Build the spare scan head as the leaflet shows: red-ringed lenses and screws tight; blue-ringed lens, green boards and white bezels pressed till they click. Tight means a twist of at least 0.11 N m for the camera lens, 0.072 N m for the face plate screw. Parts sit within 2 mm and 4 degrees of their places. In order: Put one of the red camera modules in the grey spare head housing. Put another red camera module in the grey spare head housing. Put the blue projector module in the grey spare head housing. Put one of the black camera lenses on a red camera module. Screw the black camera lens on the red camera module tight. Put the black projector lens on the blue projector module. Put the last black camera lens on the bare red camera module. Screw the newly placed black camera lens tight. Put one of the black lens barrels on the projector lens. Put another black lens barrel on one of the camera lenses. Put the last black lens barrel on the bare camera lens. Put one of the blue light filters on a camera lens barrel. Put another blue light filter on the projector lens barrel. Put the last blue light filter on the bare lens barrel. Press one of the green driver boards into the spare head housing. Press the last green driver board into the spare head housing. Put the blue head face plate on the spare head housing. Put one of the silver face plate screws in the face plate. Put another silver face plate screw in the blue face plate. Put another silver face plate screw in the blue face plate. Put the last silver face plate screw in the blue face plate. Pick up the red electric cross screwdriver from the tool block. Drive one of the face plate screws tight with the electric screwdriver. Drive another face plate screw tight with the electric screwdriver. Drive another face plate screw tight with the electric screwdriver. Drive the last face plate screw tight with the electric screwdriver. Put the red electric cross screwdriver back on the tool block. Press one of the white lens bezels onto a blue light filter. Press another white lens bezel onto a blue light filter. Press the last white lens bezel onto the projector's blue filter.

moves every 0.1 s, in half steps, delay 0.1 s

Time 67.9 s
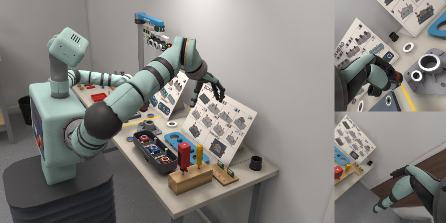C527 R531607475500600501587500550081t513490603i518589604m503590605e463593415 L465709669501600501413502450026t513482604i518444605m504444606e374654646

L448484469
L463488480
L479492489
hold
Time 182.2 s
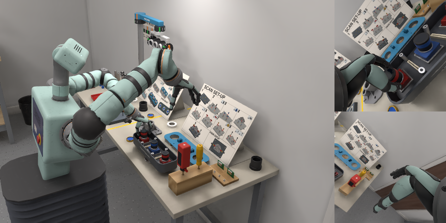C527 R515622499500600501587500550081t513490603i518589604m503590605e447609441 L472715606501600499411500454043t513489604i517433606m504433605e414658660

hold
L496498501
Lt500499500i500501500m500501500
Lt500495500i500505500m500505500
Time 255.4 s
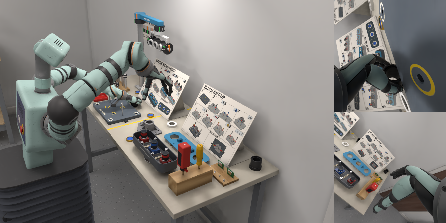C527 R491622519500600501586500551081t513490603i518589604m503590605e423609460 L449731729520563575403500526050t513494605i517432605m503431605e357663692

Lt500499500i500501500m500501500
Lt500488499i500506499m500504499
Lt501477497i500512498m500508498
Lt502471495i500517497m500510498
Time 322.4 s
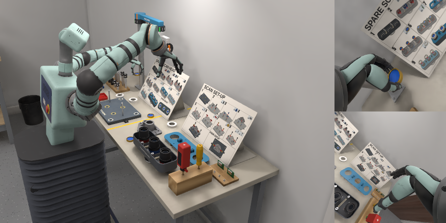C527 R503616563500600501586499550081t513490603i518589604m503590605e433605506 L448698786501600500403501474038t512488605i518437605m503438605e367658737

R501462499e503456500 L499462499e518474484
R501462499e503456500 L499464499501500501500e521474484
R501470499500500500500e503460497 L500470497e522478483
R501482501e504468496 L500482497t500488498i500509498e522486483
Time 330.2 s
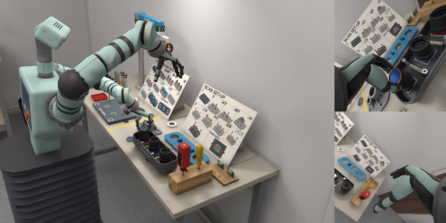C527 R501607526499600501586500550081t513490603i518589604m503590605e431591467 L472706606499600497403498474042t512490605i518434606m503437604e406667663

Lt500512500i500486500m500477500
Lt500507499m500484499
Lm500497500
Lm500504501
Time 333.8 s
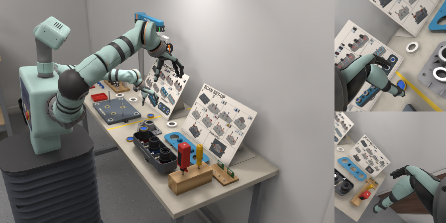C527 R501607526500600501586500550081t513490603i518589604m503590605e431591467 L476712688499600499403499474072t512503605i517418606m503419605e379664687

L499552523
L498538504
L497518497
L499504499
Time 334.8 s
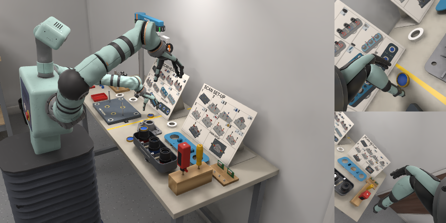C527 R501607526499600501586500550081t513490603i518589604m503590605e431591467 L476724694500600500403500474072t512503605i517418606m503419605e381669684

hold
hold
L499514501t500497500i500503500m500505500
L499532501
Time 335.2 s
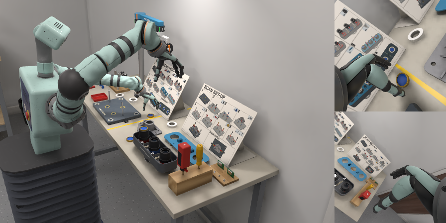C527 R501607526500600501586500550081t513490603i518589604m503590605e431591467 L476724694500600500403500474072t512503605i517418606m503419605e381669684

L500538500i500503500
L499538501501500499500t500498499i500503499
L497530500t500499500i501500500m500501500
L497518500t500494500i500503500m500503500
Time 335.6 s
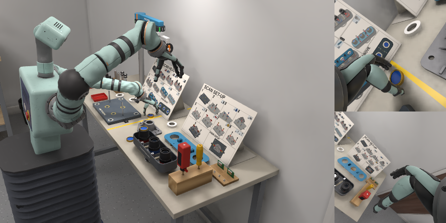C527 R501607526499600501586500550081t513490603i518589604m503590605e431591467 L476733694500600500403500474063t513499605i517423605m503423605e382673681

Lt500499500i500501500m500501500
Lt500494500i500505500m500502500
Lt500501500i500499500m500499500
Li500499500
Lt500499500i500502500m500503500
Lt500497500m500505500
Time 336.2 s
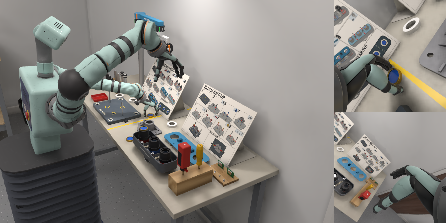C527 R501607526499600501586500550081t513490603i518589604m503590605e431591467 L476735694500600500403500474059t512496605i518424606m503425605e382674681

Li500504500
Lt500497500i500504500m500505500
Lt500497500i500504500m500505500
Lt500497500i500504500m500505500
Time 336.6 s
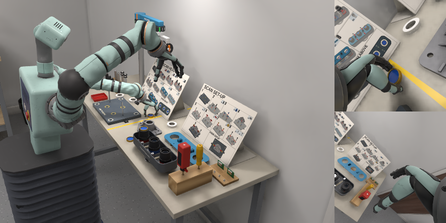C527 R501607526499600501586500550081t513490603i518589604m503590605e431591467 L476735694500600500403500474052t513493605i518428606m503430605e382674681

Lt500497500i500504500m500505500
Lt500497500i500505500m500505500
Lt500496500i500505500m500505500
Lt500496500i500505500m500505500
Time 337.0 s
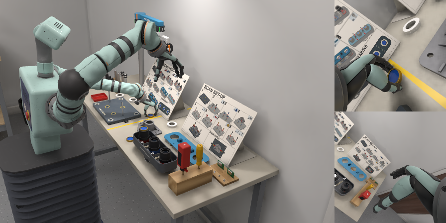C527 R501607526499600501586500550081t513490603i518589604m503590605e431591467 L476735694500600500403500474043t513490605i518434606m503436605e382674681

Lt500501500i500506500m500501500
Lt500498500i500502500m500501500
Lt500492499i500504499m500502499
Lt501486498i500506498m500504498
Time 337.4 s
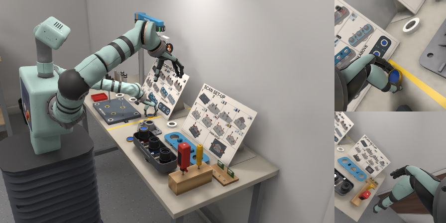C527 R501607526499600501586500550081t513490603i518589604m503590605e431591467 L476735694500600500403500474040t513491605i518438606m503438606e382674681

Lt501489499i500505499m500503499
Lt501489499i500507499m500505499
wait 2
Lm500504499
hold
L497494500
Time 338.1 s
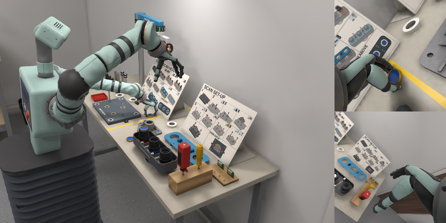C527 R501607526499600501586500550081t513490603i518589604m503590605e431591467 L476735694500600500403500474038t513489605i518438605m503439605e382674681

L497476500
L499452496
L500432476500502500500
L501424450500506500500
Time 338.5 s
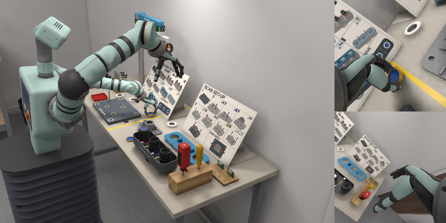C527 R501607526499600501586500550081t513490603i518589604m503590605e431591467 L476730694500600500403500474038t513489605i518438605m503439605e381672682

L503436427500508500500t501488498i499508499e504474510
L504452410499508501500t501486498m501505499
L506462403499506501500t501485498i499509498
L506470400500506500500
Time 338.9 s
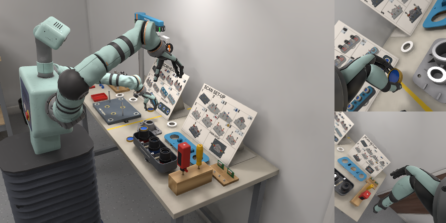C527 R501607526499600501586500550081t513490603i518589604m503590605e431591467 L477717679500600500402500479037t513488605i518438606m503439605e381667685

L504474398500506500500
L504474398499506501500
L504474398499506501500
L504474398500506500500
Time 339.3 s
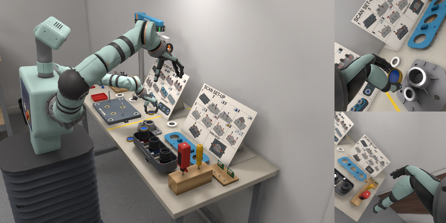C527 R501607526499600501586500550081t513490603i518589604m503590605e431591467 L480711657500600501401500483037t513488605i517438605m504439605e387667681

L506472400499506499500
L506470400499506501500
L504470401499506501500
L503470402499506499500
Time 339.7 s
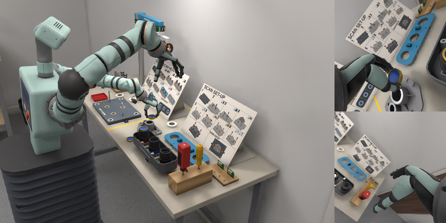C527 R501607526499600501586500550081t513490603i518589604m503590605e431591467 L482705634500600500401500487037t513488605i517438605m504439605e397667673

L503468402500506500500
L506468403500506500500
L506468403499506499500
L504470401499506499500
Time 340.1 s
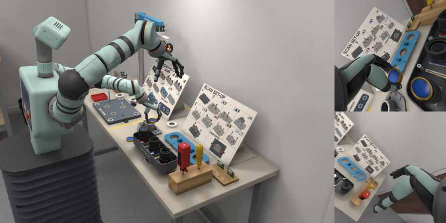C527 R501607526499600501586500550081t513490603i518589604m503590605e431591467 L483699612500600500400500492037t513488605i517438605m504439605e407665662

L504476401500506500500
L503486402500506500500
L502510419499506499500
L500530443499506499500
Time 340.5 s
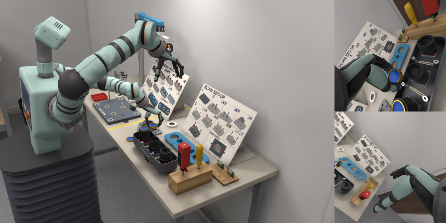C527 R501607526499600501586500550081t513490603i518589604m503590605e431591467 L485695589500600500400500496037t513488605i517438605m504439605e417662647

L497536470499506499500
L498532491
L499516501
L497504503500500500500
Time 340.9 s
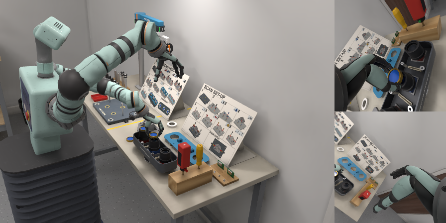C527 R501607526499600501586500550081t513490603i518589604m503590605e431591467 L486702581500600500400500500037t513488605i517438605m504439605e417665641

Le503492500
hold
hold
hold
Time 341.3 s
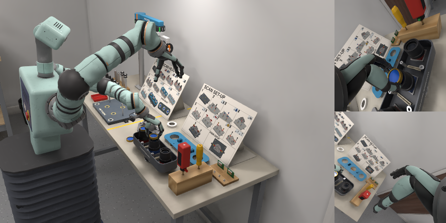C527 R501607526499600501586500550081t513490603i518589604m503590605e431591467 L486703581500600500400500500037t513488605i517438605m504439605e417665641

hold
L497496503
L496494504
hold
hold
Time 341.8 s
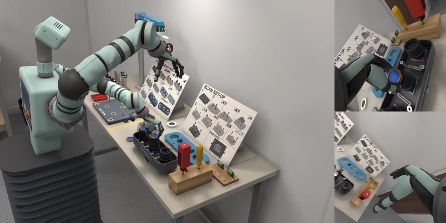C527 R501607526499600501586500550081t513490603i518589604m503590605e431591467 L486703582500600500400500500037t513488605i517438605m504439605e417665642

hold
L499502499
L500506500501500501500
L500510500503500503500
L500512500
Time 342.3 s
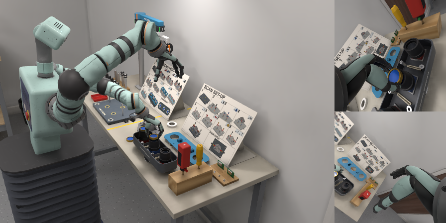C527 R501607526499600501586500550081t513490603i518589604m503590605e431591467 L486704582499600501400499500037t513488605i517438605m504439605e417665641

L497508500
L497504500
hold
L496502501
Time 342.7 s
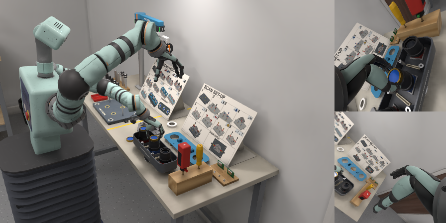C527 R501607526499600501586500550081t513490603i518589604m503590605e431591467 L487706582499600501400499500037t513488605i517438605m504439605e417666640

Lt500485498m500505499
hold
L499496501500500500500
hold
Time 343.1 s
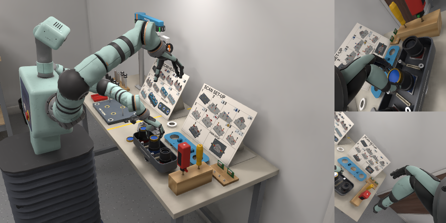C527 R501607526499600501586500550081t513490603i518589604m503590605e431591467 L487706582499600501400499500037t513488605i517438605m504439605e417666640

hold
L496498501
Lt500487498i500508499
L496500501t500495500i500503500m500502500
L496502501t500501500i500499500m500499500
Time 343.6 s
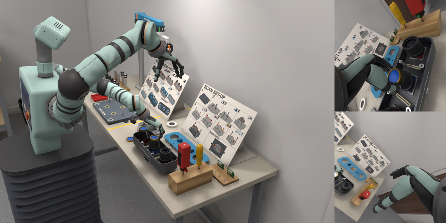C527 R501607526499600501586500550081t513490603i518589604m503590605e431591467 L487706582499600501400499500037t512488605i517438605m503439605e417666640

L497502500500500503500t500501500m500499500
L497502500t500502500i500498500m500498500
Lt500502500i500498500m500498501
Lt500504500i500495500m500494501
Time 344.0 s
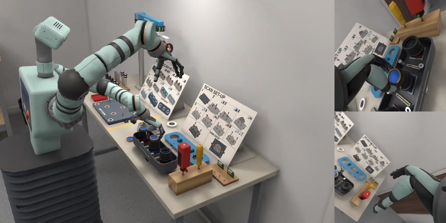C527 R501607526500600501586500550081t513490603i518589604m503590605e431591467 L487706582498600501400498500041t512490605i518436605m503438605e417666640

Lt500508500i500488500m500485501
Lt501513500i500485500m500476500
Lt501510500i500488500m500474499
Lt500505499m500490499
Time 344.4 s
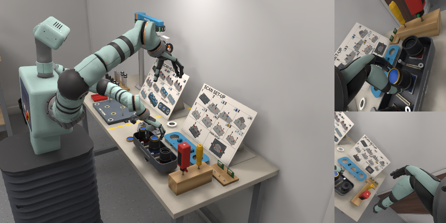C527 R501607526500600501586500550081t513490603i518589604m503590605e431591467 L486707582498600501400498500060t512498605i518425606m503425606e417666640

Lt500501500m500501500
Lm500506501
L496496501
L496496501
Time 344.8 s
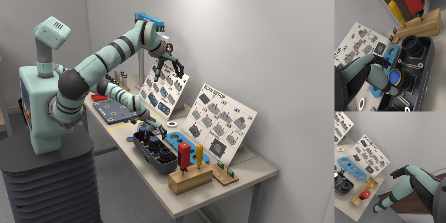C527 R501607526499600501586500550081t513490603i518589604m503590605e431591467 L487707582498600501400498500073t513503605i518419606m503416605e417666640

L497480500t500499500
L497460500
L497466500
hold
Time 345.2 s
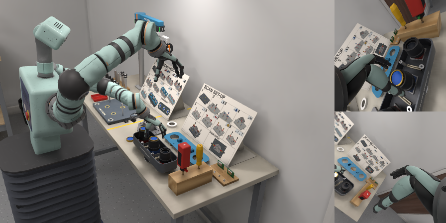C527 R501607526499600501586500550081t513490603i518589604m503590605e431591467 L486703581498600501400498500071t513503605i518419606m503418605e418664640

hold
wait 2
R497498500
R500510494501502501500
R508532488505506506500e519532480
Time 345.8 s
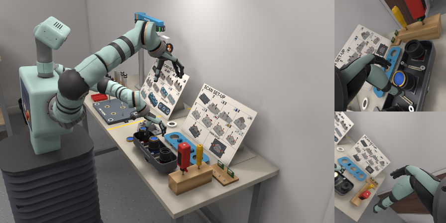C527 R502607525499600501587500550081t513490603i518589604m503590605e431591467 L486702581498600501400498500071t513502605i518419606m503418605e418663640

R518560487508508509500e538556471
R524588500508508512500e555576471
R523608531507504513500e573590482
R514616574504496513500e593596504
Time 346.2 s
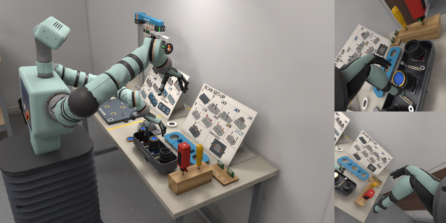C527 R506624525492599508589504545081t513490603i518589604m503590605e439602462 L486702581498600502400498500071t513502605i518419606m503418605e418663640

R496608620500486508500e606590533
R475590653496478498500e606574560 L496496504
R454566666495474491500e600550585
R439542659495472486500e584528594
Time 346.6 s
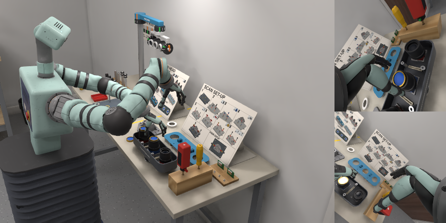C527 R504647553487599505583508556081t513490603i518589604m503590605e461621469 L487702582498600501400498500071t513502605i518419606m503418605e418663640

R433524634497472481500e563512589
R439514596498478483500e541502571
R458506558499486490500e521494546
R479500525502494496500e509498522
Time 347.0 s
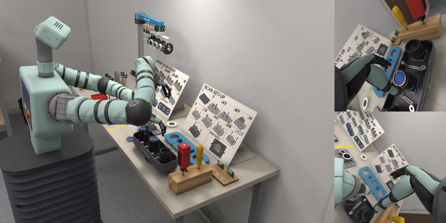C527 R491653579499600499572501570081t513490603i518589604m503590605e476624488 L486701582498600501400498500071t513502605i518419606m503418605e418663640

R493498504501498499500
hold
R499496501
hold
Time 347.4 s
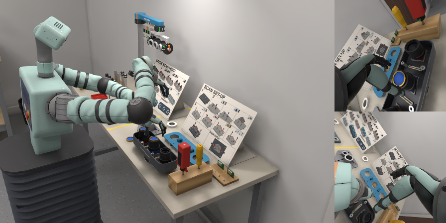C527 R490653580500600500570500571081t513490603i518589604m503590605e477624491 L486701581498600502400498500071t513502605i518419606m503418605e418663640

L490490512499496499500
L482478528499492499500
L469474552500490500500
L456476576500490500500
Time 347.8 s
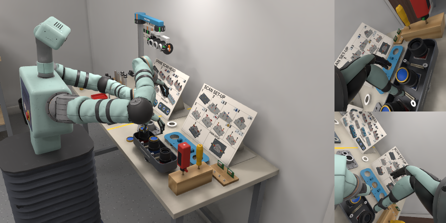C527 R490653580500600500570500571081t513490603i518589604m503590605e477624491 L484699586499600501400499496071t513502605i518419606m503418605e417663643

L448478588500492500500
L444480592500492500500
L444480592501492501500
L445480591501492501500
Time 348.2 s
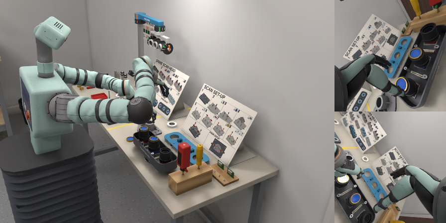C527 R490653581500600500570500571081t513490603i518589604m503590605e477624491 L472695605500600500401500489071t513503605i518419606m503418605e409664661

L444480590501492501500
L444478590501490501500
L444476590499490501500
L442476591499488501500
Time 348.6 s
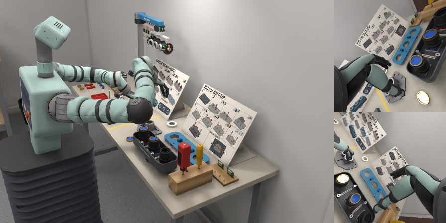C527 R490653580500600500570500571081t513490603i518589604m503590605e477624491 L460690625500600500402500483071t513503605i518419606m503418605e395662677

L444472590501488501500
L444466587501488501500
L444462587501488501500
L447460587500488500500
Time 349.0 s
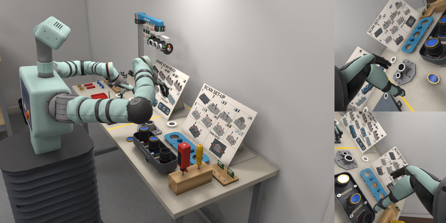C527 R490653581500600500570500571081t513490603i518589604m503590605e477624491 L448684644500600500403500474071t513503605i518419606m503418605e377656690

L447460587500490500500
L448460588501490501500
L449460587501490501500
L450460584500492500500e408460506
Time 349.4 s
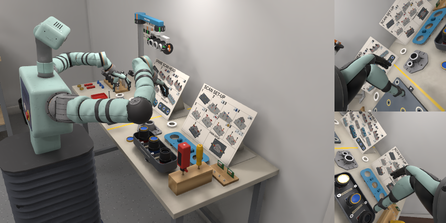C527 R490653581500600500570500571081t513490603i518589604m503590605e477624491 L436676663500600500406500467071t513503605i518419606m503418605e356647697

L453462579500492500500
L459468570500492500500
L468474557500490500500
L477482540500490500500
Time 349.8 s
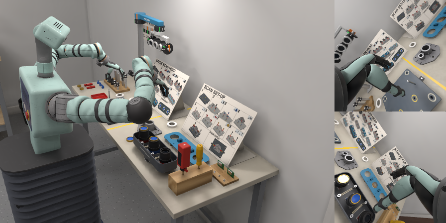C527 R490653581500600500570500571081t513490603i518589604m503590605e477624491 L426669680501600500408501461071t513503605i518419606m503418605e336637697

L486490523
L494496505501498501500
hold
hold
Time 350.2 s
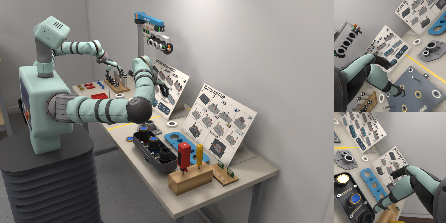C527 R490653581500600500570500571081t513490603i518589604m503590605e477624491 L424667684500600500410500457071t513503605i518419606m503418605e331633696

hold
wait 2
L499498496
hold
hold
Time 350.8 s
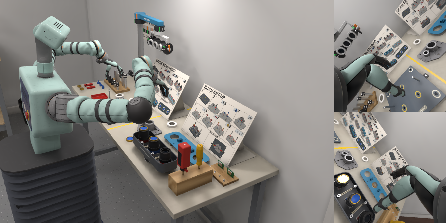C527 R490653581500600500570500571081t513490603i518589604m503590605e477624491 L424668684500600500410500457071t513503605i518419606m503418605e332633696

hold
Rt500499500i500502499m500501500
Rt500493497i500509496m500505498
Rt500486492i500516491m500513493
Rt499483488i500519487m500514490
Rt500485488i500515488m500513489
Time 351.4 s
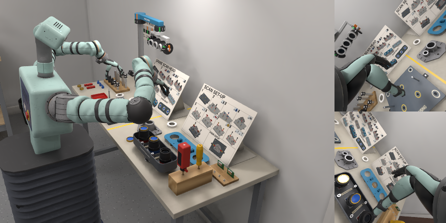C527 R490653581500600500570500571081t513480599i518599600m503598601e477624491 L424668684500600500410500457071t513503605i518419606m503418605e332633696

Rm500511491
Rt500496496i500503496
Rt500499499i500501499
Rt500501501i500498502m500499501
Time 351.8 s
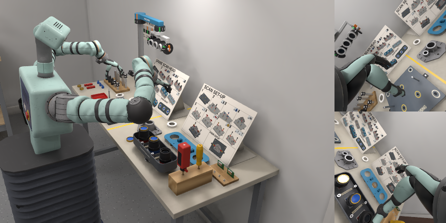C527 R490653581500600500570500571081t512469589i518610590m503610591e477624491 L424668684500600500410500457071t513503605i518419606m503418605e332633696

R491508505t500506506i500492506m500493506
R481522518t500511508i500487509m500488509
R469540531t500511508i500487509m500488509
R458556543i500488508m500487508
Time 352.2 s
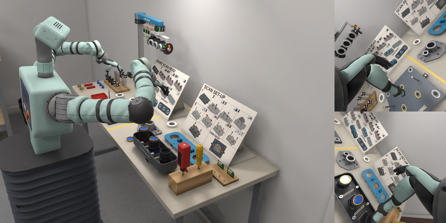C527 R487657584500600500570500571081t512476595i518601597m503602598e478625493 L424668684500600500410500457071t513503605i518419606m503418605e332633696

R454562550t500504503i500489506m500488506
R452564552t500504502i500487505m500487504
R454566548t500505503i500488503m500488502
R453568546t500507503m500490500
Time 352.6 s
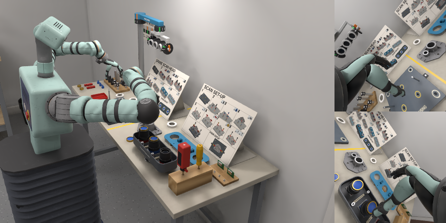C527 R477672595500600499570500571081t513483600i518586605m503587605e482632505 L424668684500600500410500457071t513503605i518419606m503418605e332633696

R454568548t500507503i500494500m500495500
R454566548t500509503i500495500m500495500
R454566548t500510502i500496500m500496500 L499498499
R454566548t500509501
